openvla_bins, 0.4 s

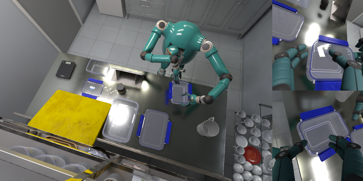R 415 -102 1327, 37 71 60, -50 70 -52, 58, tips 0 -37 145, 12 38 147, -12 38 147. L 419 84 1256, -62 4 78, 7 -99 11, 59, tips 0 39 145, 12 -38 147, -12 -34 147. Base. Camera 2246, -4 -35 -93

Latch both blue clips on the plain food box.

87 146 115 143 196 176 120 128 128 128 128 128 128 128 128 128 120 118 126 143 97 60 121 128 128 128 128 128 128 128 128 128 128 128 128
